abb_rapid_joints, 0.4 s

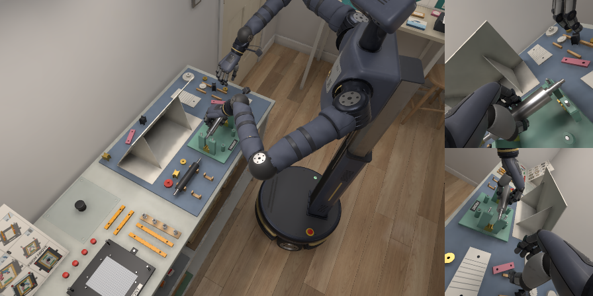R joints 99 42 -122 99 99 -26 -10, 541 -119 170, 0 0 -100, 50 87 0, 34, tips 15 22 124, 21 71 126, 4 72 126, -12 72 122, -28 74 110. L joints 63 42 -84 109 35 -64 61, 536 114 132, 0 0 -100, -97 26 0, 22, tips 17 -28 124, 22 -65 125, 4 -65 125, -12 -65 121, -27 -64 109. Torso joints 837. Base. Camera 325 973 1194, 12 -56 -82, -97 -25 4
T_ROB_R: MoveAbsJ [98.8,41.8,-122.4,99.4,99.1,-26.2,-9.9], vmax, fine, tool0;
T_ROB_R: g_MoveTo 34.2;
T_ROB_R: Set_thumb [15.0,22.3,124.4];
T_ROB_R: Set_index [21.4,71.4,125.9];
T_ROB_R: Set_middle [4.4,71.5,125.7];
T_ROB_R: Set_ring [-12.2,71.8,121.7];
T_ROB_R: Set_little [-27.6,74.4,109.6];
T_ROB_L: MoveAbsJ [63.3,42.2,-84.2,109.3,35.5,-64.2,61.0], vmax, fine, tool0;
T_ROB_L: g_MoveTo 21.6;
T_ROB_L: Set_thumb [16.7,-28.0,124.0];
T_ROB_L: Set_index [21.5,-64.5,125.4];
T_ROB_L: Set_middle [4.5,-64.9,124.9];
T_ROB_L: Set_ring [-12.2,-65.4,121.4];
T_ROB_L: Set_little [-26.9,-64.3,108.8];
Set_torso [837.0];
Set_base [0.0,0.0,0.0];

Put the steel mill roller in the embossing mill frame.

T_ROB_R: MoveAbsJ [98.8,41.9,-122.5,99.6,98.8,-26.0,-9.7], vmax, fine, tool0;
T_ROB_R: Set_thumb [15.1,22.2,124.4];
T_ROB_R: Set_index [21.4,71.5,125.9];
T_ROB_R: Set_middle [4.4,71.6,125.7];
T_ROB_R: Set_little [-27.6,74.2,109.6];
T_ROB_L: MoveAbsJ [62.4,42.4,-86.3,107.9,33.7,-60.5,60.0], vmax, fine, tool0;
T_ROB_L: g_MoveTo 6.6;
T_ROB_L: Set_thumb [16.2,-60.2,110.9];
T_ROB_L: Set_index [20.4,-44.9,117.8];
T_ROB_L: Set_middle [4.8,-56.8,122.0];
T_ROB_L: Set_ring [-11.8,-60.4,119.9];
T_ROB_L: Set_little [-27.0,-64.4,108.7];
Set_torso [838.2];
